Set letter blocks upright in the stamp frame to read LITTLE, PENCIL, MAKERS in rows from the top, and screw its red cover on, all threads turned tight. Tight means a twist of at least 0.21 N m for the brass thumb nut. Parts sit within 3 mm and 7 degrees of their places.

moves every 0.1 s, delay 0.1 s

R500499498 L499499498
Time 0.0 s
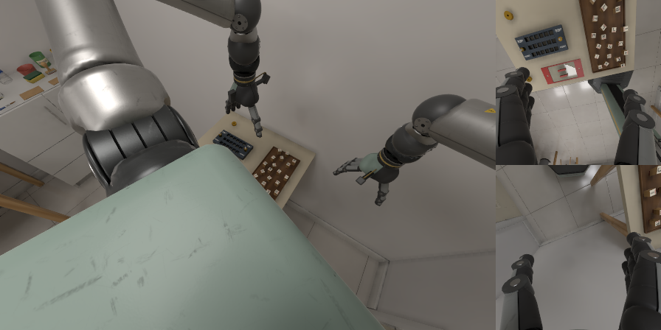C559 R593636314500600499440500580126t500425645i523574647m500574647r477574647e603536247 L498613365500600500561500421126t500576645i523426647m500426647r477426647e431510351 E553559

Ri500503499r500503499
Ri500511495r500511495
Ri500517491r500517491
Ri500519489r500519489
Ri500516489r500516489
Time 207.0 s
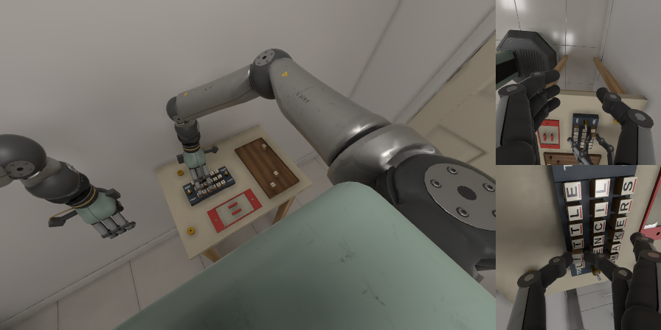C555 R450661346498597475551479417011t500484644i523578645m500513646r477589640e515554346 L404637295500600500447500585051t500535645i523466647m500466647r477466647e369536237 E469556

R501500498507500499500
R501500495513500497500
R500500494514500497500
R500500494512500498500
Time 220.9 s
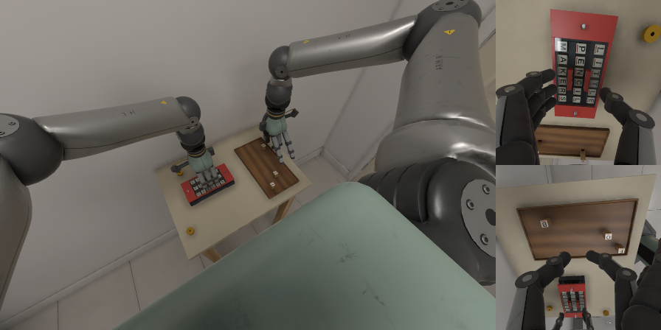C556 R523636369500600500552500415021t500480645i523602629m500519647r477599633e585533344 L459650341499600499447500585066t500542647i523455648m500458648r477455648e421547287 E469556

Lt500526498i500453482m500473497r500453482
Lt500516497i500476487m500484497r500475487
Lt500511497i500488491r500488492
Li500493495r500494495
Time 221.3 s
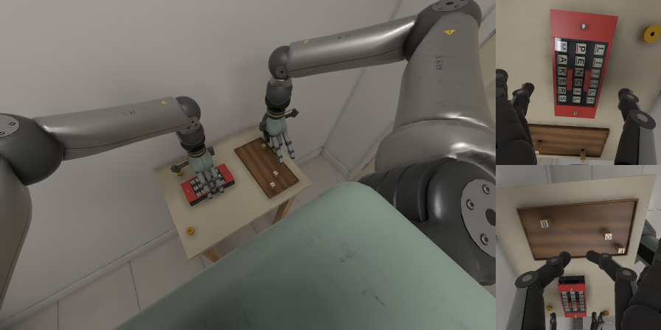C556 R523636369500600500552500415021t500480645i523602629m500519647r477599633e585533344 L459650341499600499447500585125t500571647i523404634m500427647r477403634e421547287 E469556

Lt500504499r500495496
R493499497500502500500t500497500m500503500 L499499496500498500500t500497499i500497498m500504500
R482499496500504500500t500494500m500506500 L498499491500496500500t500493500m500507500
R465499494500507500500t500492500m500508500 L496499483500492499500t500490500m500510500
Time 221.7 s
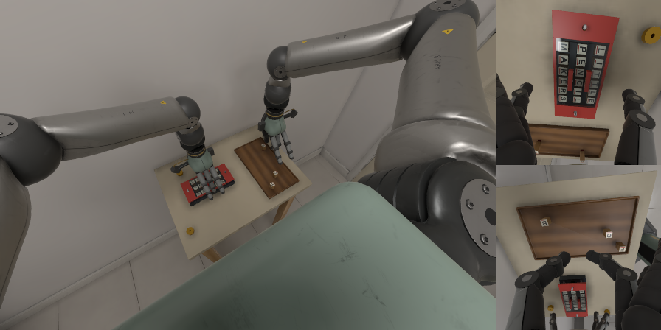C556 R522636369500600500551500414022t500480645i523602629m500519647r477599633e584533344 L459650341499600499446500584126t500575645i523398629m500427647r477397629e420547287 E469556

R447498491499511500500 L493499476501488499500t500490500m500510500e478498492
R436499489499513500500 L492500472500486499500t500491500m500510500e477499491
R432499488499514501500 L493499470500486499500t500492499m500510499e478503488
R435499489499514501500 L494499470500486499500t500494499m500511499
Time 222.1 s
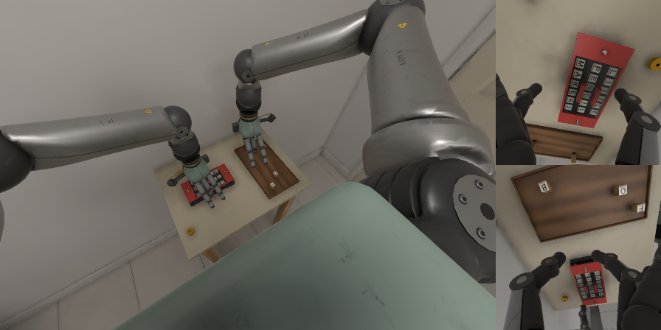C556 R498636365501600499536499407037t500472645i523602629m500527647r477599633e566532350 L457651331501600500431501572102t500562646i523398629m500441647r477397629e412547283 E469556

R435498489499514500500 L495498470500485499500t500494500m500511500
R435505489499514500500 L494500470499485499500t500494500m500511500
R434513489499514500500e433514494 L493500470499486499500t500492500m500511501
R435520489499514500500e434519489 L493499470499486499500t500491500m500511500
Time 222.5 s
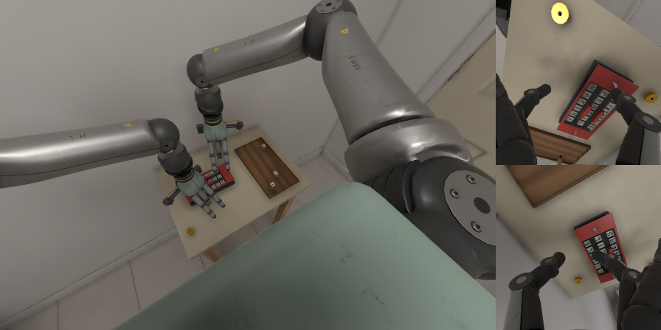C556 R470638361501600497515497401037t500472645i523602629m500527647r477599633e539535352 L454651318502600500417502555082t500555645i523398629m500455646r477397629e401549278 E469556

R434521489499514500500e433524483 L493499470499486499500t500491500m500512500
R435521489499514500500e432527475 L494499471499486499500t500491500m500512500
R435522489500514500500e429527465 L494499470499485500500t500491500m500506500
R446523491500512500500e438526460 L494500470499485500500t500492500m500505500
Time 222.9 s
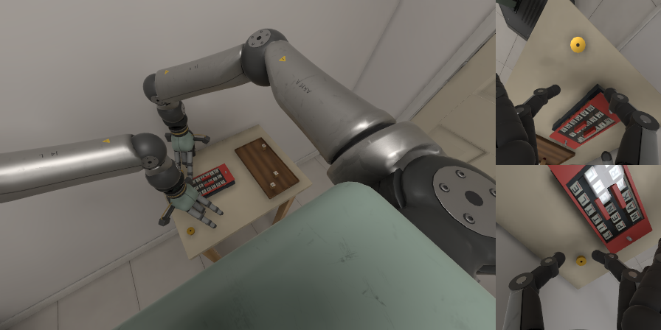C556 R445646357501600495496495400037t500472645i523602629m500527647r477599633e510545344 L452651307504600500408503539062t500547645i523398629m500467647r477397629e393551271 E469556

R463521494500508501500 L494499471499486499500t500491500m500504500
R481519497501504501500 L496504475499488499500t500490500
R494516499 L498513483499491500500t500489500
R501513500 L500518491499495500500t500494499m500511498r500502501
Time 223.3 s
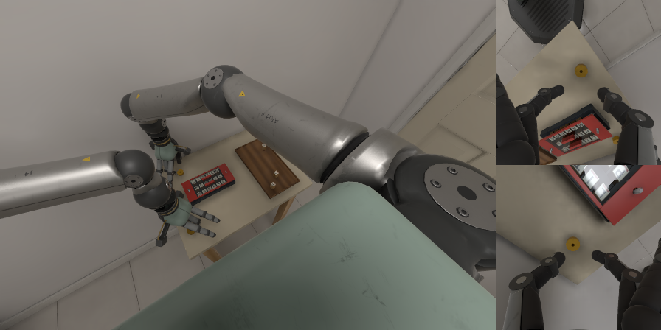C555 R427656355500600495483495402037t500472645i523602629m500527647r477599633e491554331 L450652295505600499402505517045t500535645i523398629m500472647r477397629e387553265 E469556

R503511501500500500500 L501515497t500499500m500501500r500501500
R502508500 L501512499t500498500
R502505499 L500511499t500497500r500498499
R502503499 L501509499r500499500
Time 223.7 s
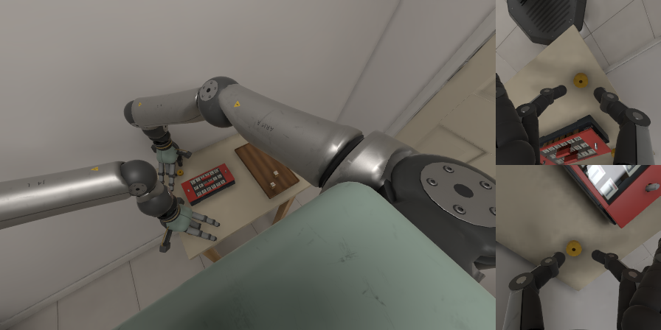C556 R426660355500600494483495402037t500472645i523602629m500527647r477599633e488558328 L449658293505600499401505514038t500532645i523398629m500476646r477399630e386558264 E469556

L502505499
L501502500m500499500r500501501
hold
hold
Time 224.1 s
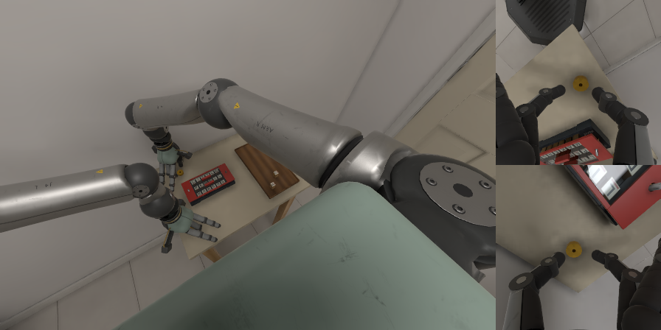C556 R427662355500600495483495402037t500472645i523602629m500527647r477599633e488559328 L449661293505600499401505514037t500529645i523398629m500474647r477397629e386560264 E469556

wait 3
R503499499 L502499500
R504499499
hold
hold
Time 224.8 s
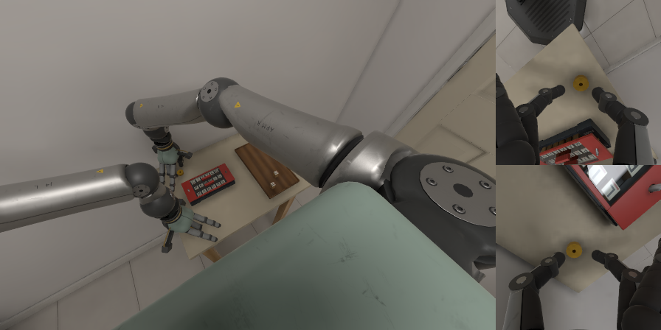C556 R427661355500600495483495402037t500472645i523602629m500527647r477599633e489559328 L449661294505600499401505514038t500529645i523398629m500473647r477397629e387560264 E469556

hold
R501501500 L500506500
R500503502 L499511501
R499506502 L499514501e502505501
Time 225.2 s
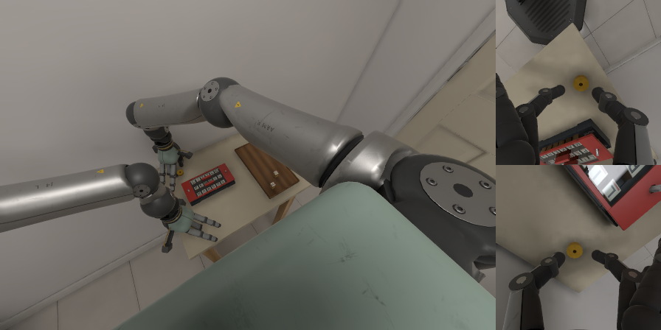C556 R427661355500600495483495402037t500472645i523602629m500527647r477599633e489559328 L449661294505600499401505514038t500529645i523398629m500473647r477397629e387561264 E469556

R499508501 L500513500
R501510500 L501510499
R502511499 L501507499
R502510499
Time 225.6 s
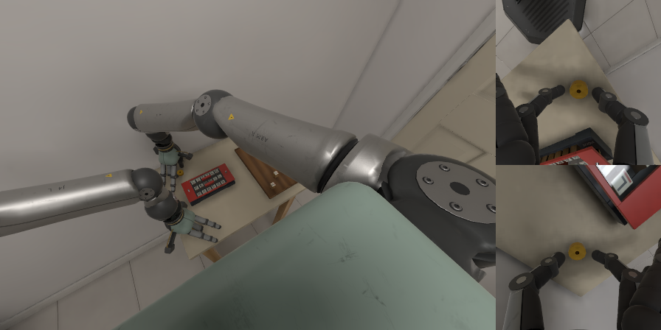C556 R426665357500600494483495402037t500472645i523602629m500527647r477599633e486564324 L449667294505600499401505514038t500529645i523398629m500473647r477397629e388564264 E469556

R502506498
R502502498
hold
Rt500499500
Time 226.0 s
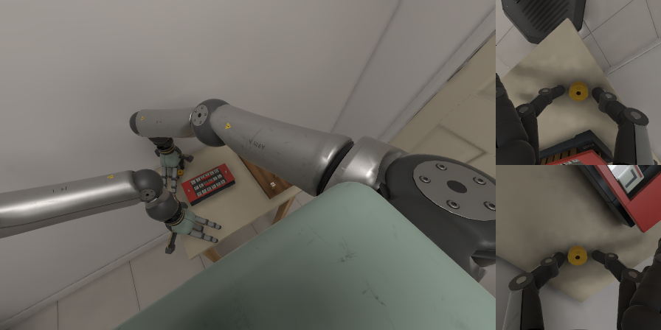C555 R426669357500600495483495402037t500472645i523602629m500527647r477599633e484567322 L449669294505600499401505514038t500529645i523398629m500473647r477397629e388564264 E469556

hold
Rt500502500m500498500 Lt500498500m500502500
R503500498t500505500m500494500 Lt500494500m500505500
Lm500505500
Rt500505500m500494500 Lt500494500m500505500
Rt500505500m500494500 Lt500494500m500505500
